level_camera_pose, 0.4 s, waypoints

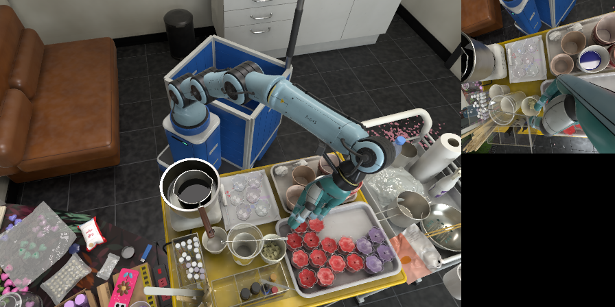R 170 743 289, -59 45 -67, 3 84 54, 5, tips 18 39 148, 18 72 150, 7 52 88, -12 48 79, -26 46 71. Camera 1784, 0 83 56, 100 0 0
R543686322441545433503584554005t500500500i500500500m500500500r500500500l500500500

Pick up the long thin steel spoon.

R537694314442545432497582557005t499499500m499500500
